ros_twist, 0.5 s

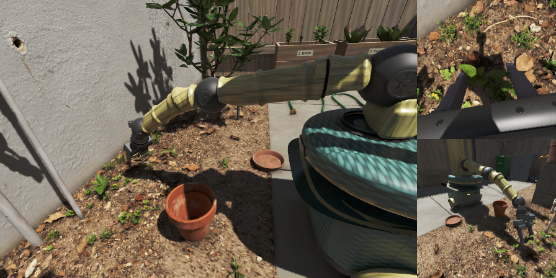R 837 -151 100, 52 -29 -80, -43 -90 4, 64. Camera 314 455 586, 24 -83 -51, -97 -24 -6

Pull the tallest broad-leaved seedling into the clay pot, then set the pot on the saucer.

twist: {linear: {x: -0.009, y: 0.003, z: 0.087}, angular: {x: 0.00, y: 0.00, z: 0.00}}
gripper: {position: 0.062}
